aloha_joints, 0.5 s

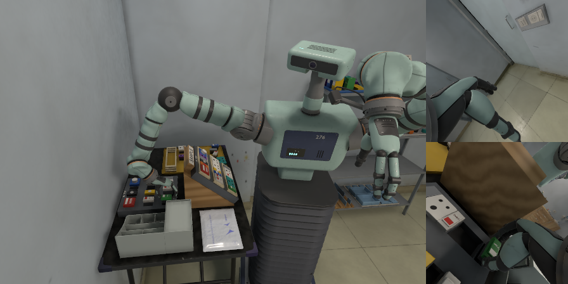R joints -29 121 -40 93 -25 73 -11, 152 -553 73, 0 0 -100, -23 97 0, 39, tips 13 13 104, 18 65 105, 3 65 105. L joints 135 40 -83 74 127 -105 97, 534 -7 502, 0 0 -100, -100 0 0, 81, tips 13 10 103, 18 -89 104, 3 -90 105. Torso joints 221. Base. Camera 956 -258 783, -88 -10 -47, -12 99 1
[2.365, 0.692, -1.441, 1.295, 2.222, -1.832, 1.698, 1.00, 0.013, 0.010, 0.103, 0.018, -0.089, 0.104, 0.003, -0.090, 0.105, -0.502, 2.115, -0.692, 1.624, -0.439, 1.277, -0.188, 0.49, 0.013, 0.013, 0.104, 0.018, 0.065, 0.105, 0.003, 0.065, 0.105, 0.221, 0.000, 0.000, 0.000]

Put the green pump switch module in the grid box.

[2.365, 0.692, -1.441, 1.295, 2.222, -1.832, 1.699, 1.00, 0.013, 0.010, 0.103, 0.018, -0.089, 0.104, 0.003, -0.090, 0.105, -0.507, 2.089, -0.669, 1.613, -0.466, 1.265, -0.170, 0.31, 0.014, 0.035, 0.099, 0.017, 0.049, 0.102, 0.003, 0.057, 0.103, 0.221, 0.000, 0.000, 0.000]
